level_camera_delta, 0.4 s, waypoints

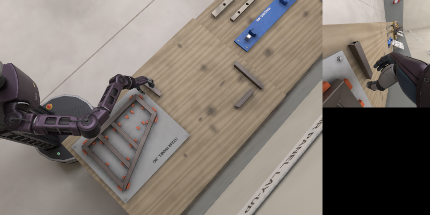R -75 1428 463, 45 81 -38, 63 1 77, 41, tips 13 13 105, 18 66 106, 3 66 105, -10 66 102, -23 68 92. Base. Camera 2347, 0 97 25, 100 0 0

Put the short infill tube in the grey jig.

R515518529500499499501t500500500i500499500m500500500r500500500l500500500 B500500500
